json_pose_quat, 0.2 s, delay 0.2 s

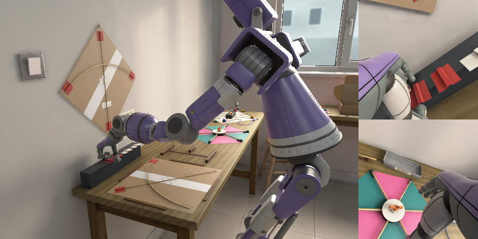R 335 -484 195, 0 0 -100, 89 -45 0, 96, tips 15 -12 123, 21 106 124, 4 106 125, -13 107 122. L 650 250 66, 0 0 -100, -100 -5 0, 30, tips 16 -16 107, 16 -78 107, 7 -43 74, -10 -40 66. Base. Camera -157 1078 561, 46 -85 -27, -88 -47 -2
{"right": {"position": [0.335, -0.484, 0.195], "rotation": [0.001, 0.851, 0.525, 0.001], "gripper": 0.096, "thumb": [0.015, -0.012, 0.123], "index": [0.021, 0.106, 0.124], "middle": [0.004, 0.106, 0.125], "ring": [-0.013, 0.107, 0.122]}, "left": {"position": [0.650, 0.250, 0.066], "rotation": [0.000, 0.725, -0.689, 0.001], "gripper": 0.030, "thumb": [0.016, -0.016, 0.107], "index": [0.016, -0.078, 0.107], "middle": [0.007, -0.043, 0.074], "ring": [-0.010, -0.040, 0.066]}, "base": [0.000, 0.000, 0.000]}

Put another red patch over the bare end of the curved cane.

{"left": {"position": [0.650, 0.250, 0.064], "rotation": [0.001, 0.725, -0.689, 0.000], "gripper": 0.022, "thumb": [0.017, -0.022, 0.106], "index": [0.017, -0.073, 0.107], "middle": [0.007, -0.043, 0.073], "ring": [-0.010, -0.040, 0.065]}}
